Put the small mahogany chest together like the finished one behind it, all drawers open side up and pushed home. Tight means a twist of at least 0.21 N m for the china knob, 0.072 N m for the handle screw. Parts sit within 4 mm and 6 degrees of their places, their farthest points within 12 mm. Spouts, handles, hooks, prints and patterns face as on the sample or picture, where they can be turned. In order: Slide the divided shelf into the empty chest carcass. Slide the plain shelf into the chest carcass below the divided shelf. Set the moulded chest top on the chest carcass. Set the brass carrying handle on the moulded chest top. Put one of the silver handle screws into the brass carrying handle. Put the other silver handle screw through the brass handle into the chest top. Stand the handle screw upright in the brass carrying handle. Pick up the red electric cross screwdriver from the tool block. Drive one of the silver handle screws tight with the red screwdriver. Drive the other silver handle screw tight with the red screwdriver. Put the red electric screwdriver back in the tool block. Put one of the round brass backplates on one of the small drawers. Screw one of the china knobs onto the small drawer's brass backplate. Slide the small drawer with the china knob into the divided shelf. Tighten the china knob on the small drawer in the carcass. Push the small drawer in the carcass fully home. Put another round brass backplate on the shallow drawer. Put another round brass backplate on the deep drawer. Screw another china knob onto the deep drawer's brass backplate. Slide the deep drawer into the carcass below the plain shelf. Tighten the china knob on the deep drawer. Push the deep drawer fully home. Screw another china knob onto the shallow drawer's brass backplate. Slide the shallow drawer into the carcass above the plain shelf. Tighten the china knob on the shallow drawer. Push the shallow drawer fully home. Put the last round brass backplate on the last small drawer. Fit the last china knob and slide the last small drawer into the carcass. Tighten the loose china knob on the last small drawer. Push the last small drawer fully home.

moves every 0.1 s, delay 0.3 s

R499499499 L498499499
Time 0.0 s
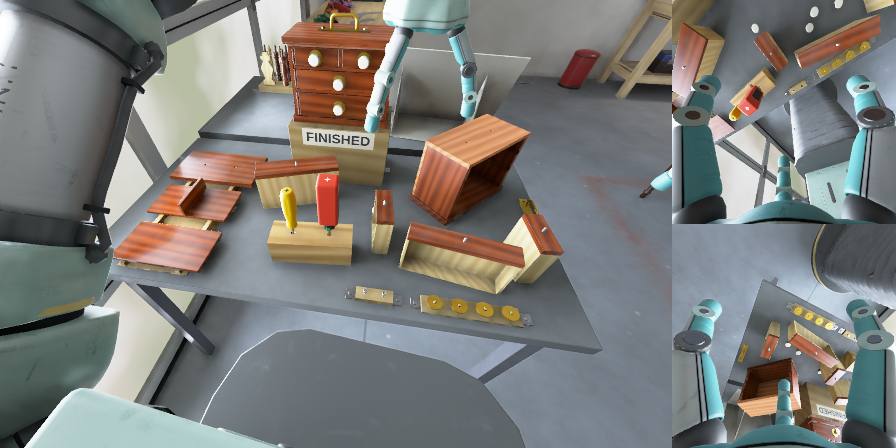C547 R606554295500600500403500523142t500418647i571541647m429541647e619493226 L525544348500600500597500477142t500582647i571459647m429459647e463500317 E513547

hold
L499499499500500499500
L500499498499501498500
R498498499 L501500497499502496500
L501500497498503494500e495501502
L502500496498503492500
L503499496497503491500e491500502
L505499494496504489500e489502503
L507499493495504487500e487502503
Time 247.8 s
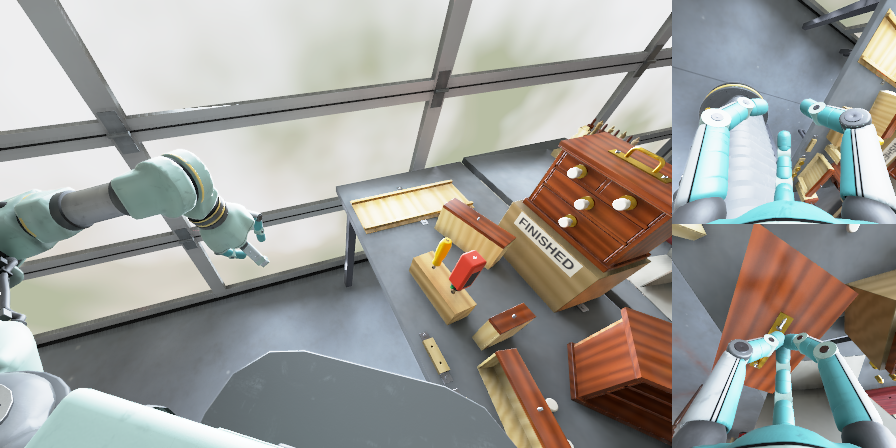C547 R661622288500600500548500587000t500492647i503505646m491504647e644559220 L456618338520595524530471591043t500530647i526485647m474485647e377573303 E513547

Ri498498498
Rt500496501i505502502m497502501
Rt500478506i524513508m477513507
Rt500447506i546526508m458525507
Rt500437500i554531501m449530500
Rt500456496i547526494m461523496
Rt500475494i527515493m474516493
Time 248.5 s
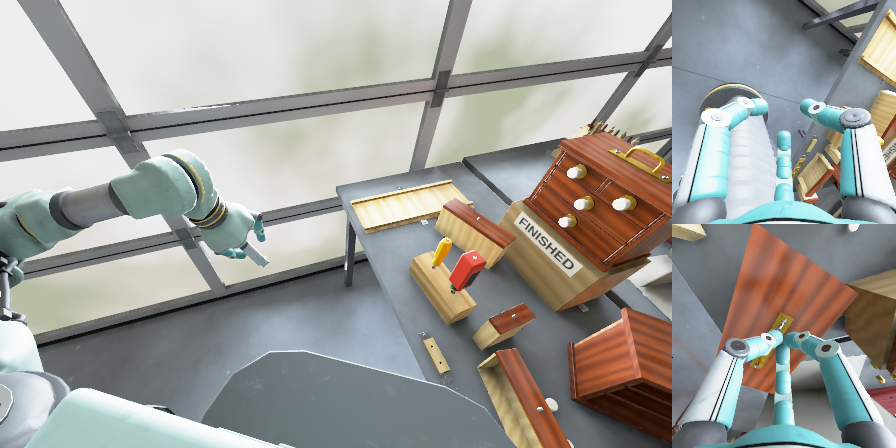C547 R661622288500600500549500587028t500478651i517511651m478510651e644559220 L456618338520595524530471591043t500530647i526485647m474485647e378573303 E513547

Rt500487495i513507494
Ri504502497m495504497
Rt500501499i500499499m501500499
R499499499500499500500t500512500i492494499m509495499
R499500499t500513500i490493500m510495499
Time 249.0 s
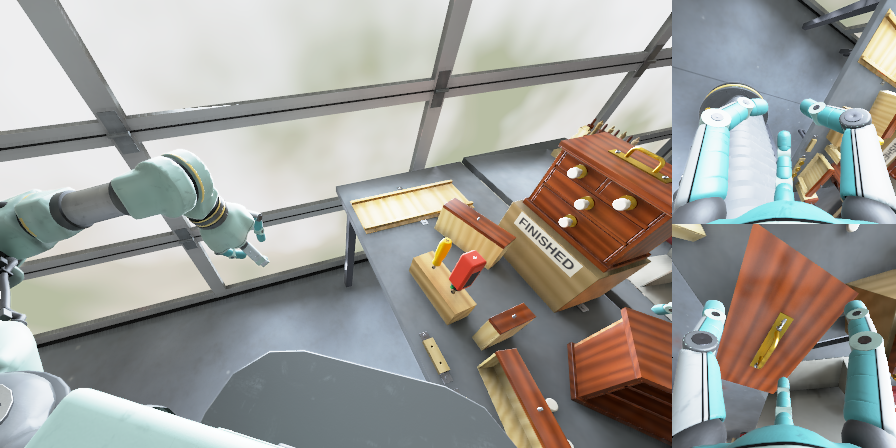C547 R661622288500600500549500587142t500417647i570542648m429540648e644559219 L456618338520595524530471591043t500530647i526485647m474485647e378573303 E513547

R498501499t500511499i491495499m508496499
R498501499500499500500t500507499i491495499m509495499
R498501499t500506500i490495500m510494500
R499501499500499500500t500505500i490494500m510494500
R499501499500499500500t500506500i489494500m511494500
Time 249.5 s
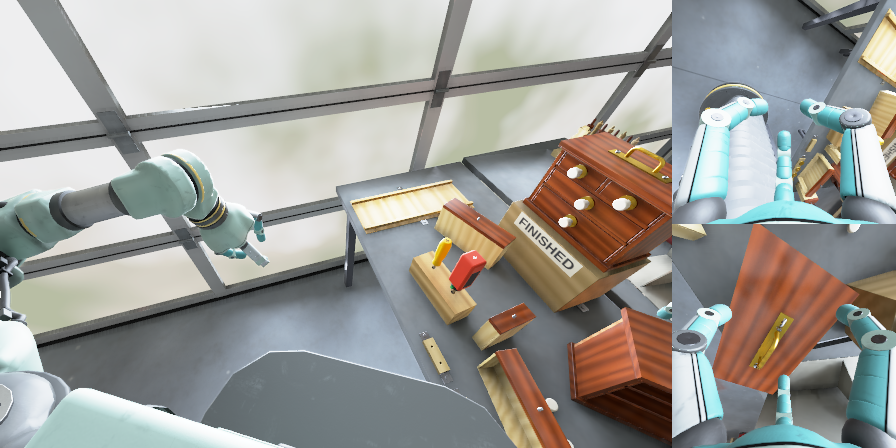C547 R661622288500600500548500588122t500431647i559534647m440535647e644559220 L456618338520595524530471591043t500530647i526485647m474485647e378573303 E513547

R499501499500499500500t500507500i490494500m510494500
R499501499500499500500t500508500i490494500m511494500
R499501499500499500500t500509500i490494496m511494496
R499501499500499500500t500509500i490494492m510494492
R498501499500499500500t500509500i489493487m511493487
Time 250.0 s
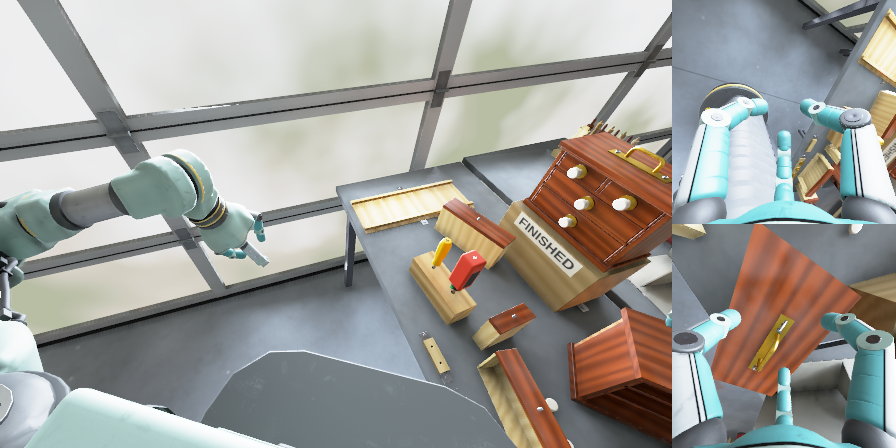C547 R661623288500600500547500588091t500441647i544526647m456525647e644559220 L456618338520595524530471591043t500530647i526485647m474485647e378573303 E513547

R498501499500499500500t500511497i490494490m510494490
R498501499500498500500t500512492i490494494m510495494
R499501499t500512489i491495498m509495498
R499501499t500511489i490494499m510495499
R499501499500499500500t500510494i495497500m505497500
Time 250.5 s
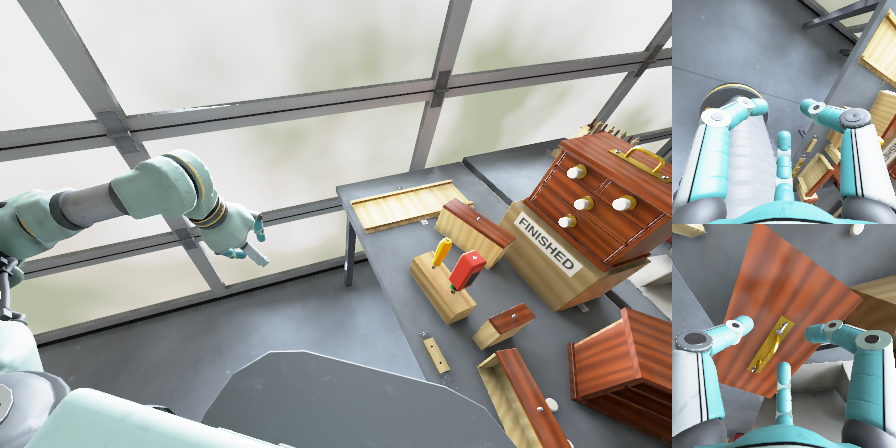C547 R660624288500600500545500589054t500457645i527515634m473515634e644560220 L456618338520595524530471591043t500530647i526485647m474485647e378573303 E513547

R499501499t500507497i496498500m504498500
R499501499t500506499i498499500
R499501499500499499500t500505500
R499501499t500504500m501499500
R499501499500498500500i499499499m501499499
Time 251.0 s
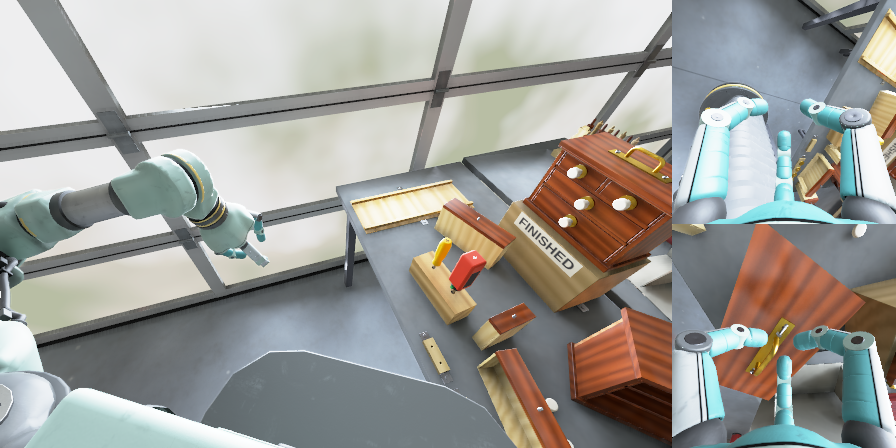C547 R660626288500600500544501590027t500474632i517510633m484510633e644560220 L456618338520595524530471591043t500530647i526485647m474485647e378573303 E513547

R499501499t500505497i493496496m507496496
R499501499t500502500i499500500m501500500
R498501499501499500500t500504498i495497497m505497497
R498501499t500502502i503502502m497502502
R499501499t500501501
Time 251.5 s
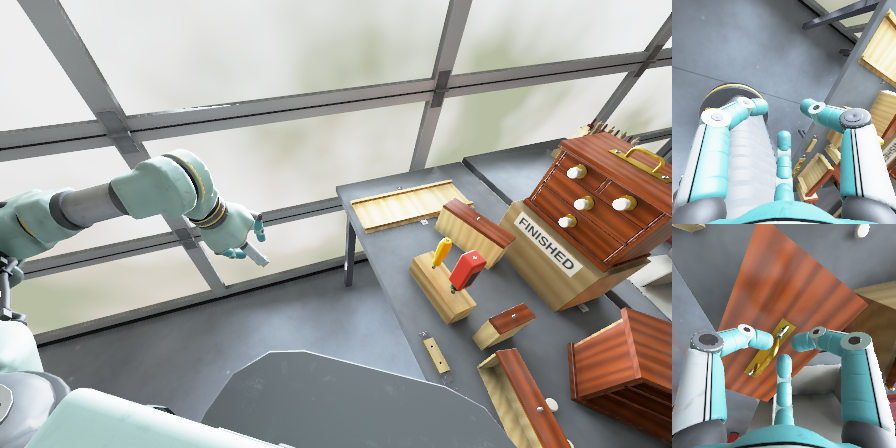C547 R660627288500600500542501591016t500480631i512507631m488507631e644560220 L456618338520595524530471591043t500530647i526485647m474485647e378573303 E513547

R499501499500499500500
R499502499
R499502499500498500500
R499501499
R499501499
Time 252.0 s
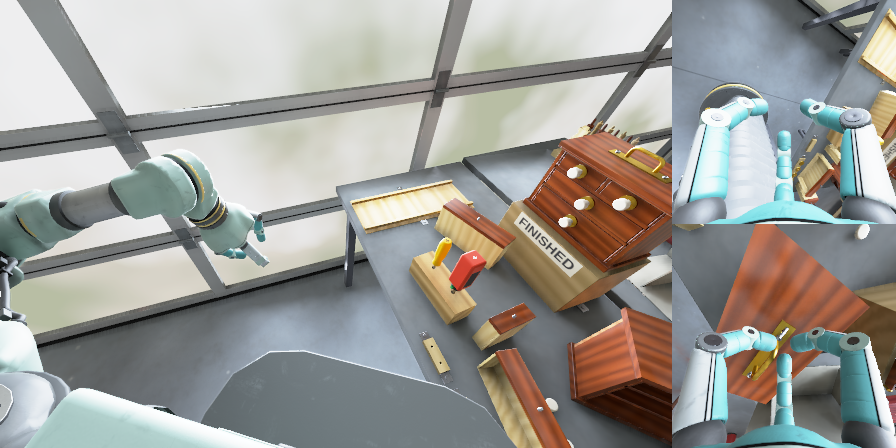C547 R660628288500600500541500591019t500482632i515509632m485509632e644560220 L456618338520595524530471591043t500530647i526485647m474485647e378573303 E513547

R499501499500499499500
hold
R498501499500499500500
R498501499500499500500
R498501499
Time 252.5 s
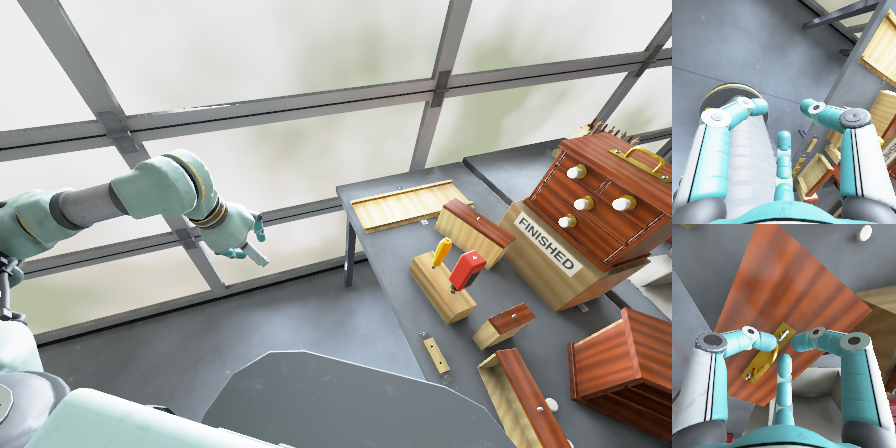C547 R660629288500600500539500592019t500482632i515509632m485509632e644561220 L456618338520595524530471591043t500530647i526485647m474485647e378573303 E513547

R499501499500499500500
R499501499500499500500
R499501499
R499501499500499500500
R499501499500498500500
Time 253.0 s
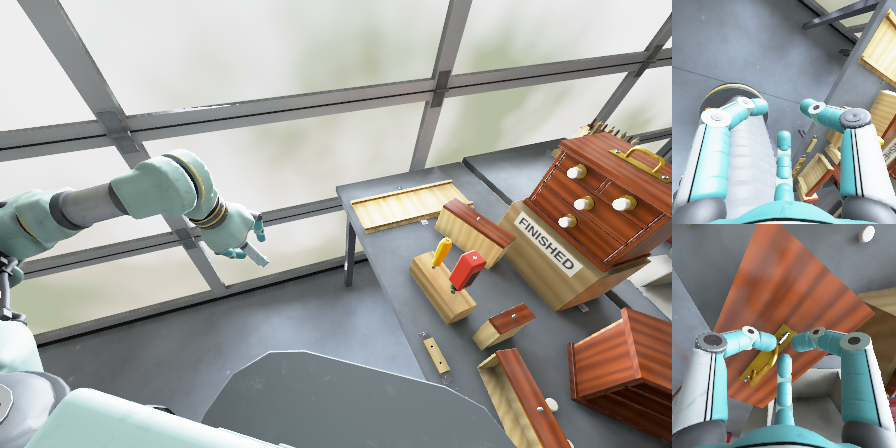C547 R660630288500600500538500593019t500482632i515509632m485509632e644561220 L456618338520595524530471591043t500530647i526485647m474485647e378573303 E513547

R499501499
R499501499
hold
hold
hold
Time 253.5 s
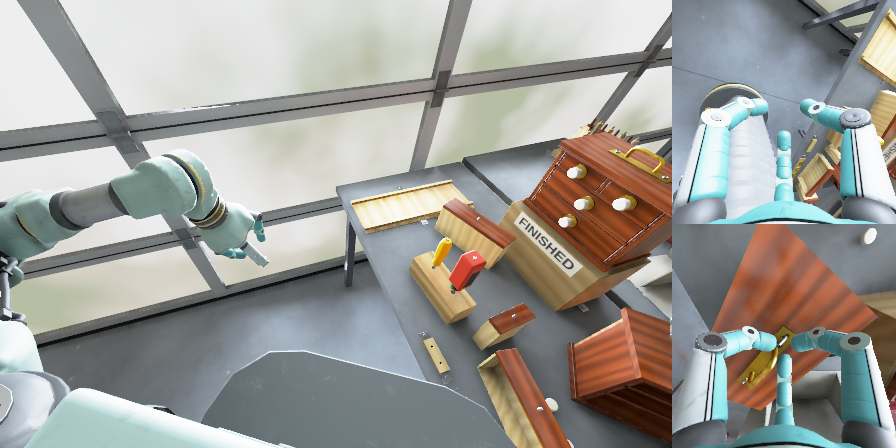C547 R660631288500600500536500593019t500482632i515509632m485509632e644561220 L456618338520595524530471591043t500530647i526485647m474485647e378573303 E513547

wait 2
R499501500
R499504500
R499506500
R499506499501499499500
R499504499
hold
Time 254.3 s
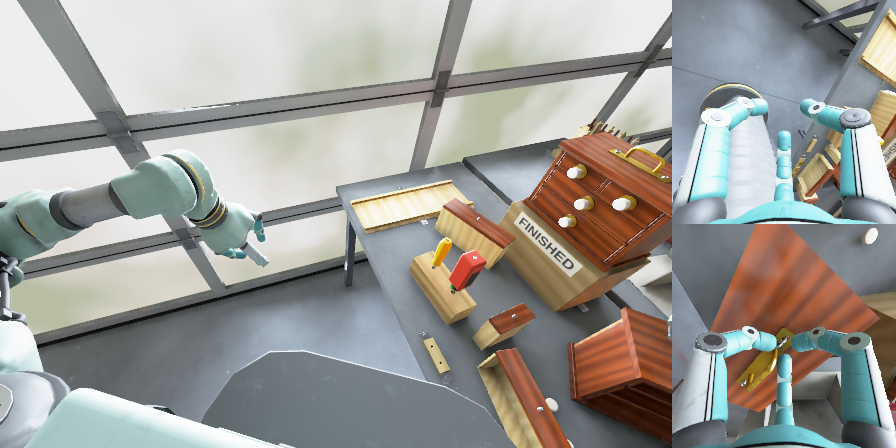C547 R660633288500600500536500593019t500482632i515509632m485509632e644562221 L456618338520595524530471591043t500530647i526485647m474485647e378573303 E513547

R499499499500500500500
hold
hold
Ri501500500m499500500
hold
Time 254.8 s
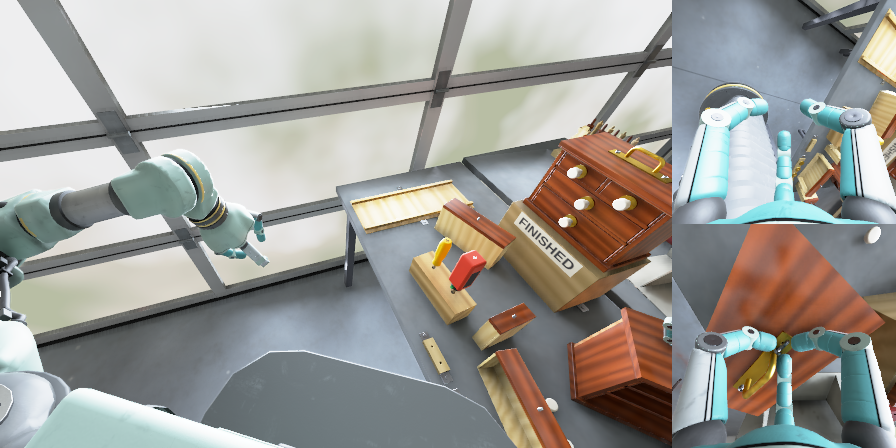C547 R660634288501600500535500594019t500482632i515509632m485509632e644562220 L456618338520595524530471591043t500530647i526485647m474485647e378573303 E513547

hold
Rt500505500i496498500m504497500
hold
Rt500505500i496498500
Rt500504500i496498500m504498500
Rt500504500i496498500m504498500
Rt500504500i496498500m500501500
Rt500499500i496497500m499500500
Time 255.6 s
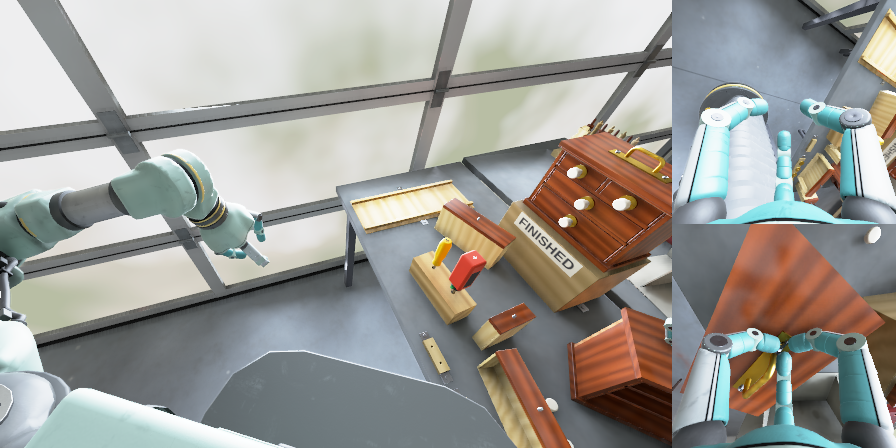C547 R660634288500600500535500594011t500487632i512507632m488507632e644562220 L456618338520595524530471591043t500530647i526485647m474485647e378573303 E513547

Ri496497500
Ri496497500
Rt500502499i499499499m502499499
Rt500505498i497498497m505497497
hold
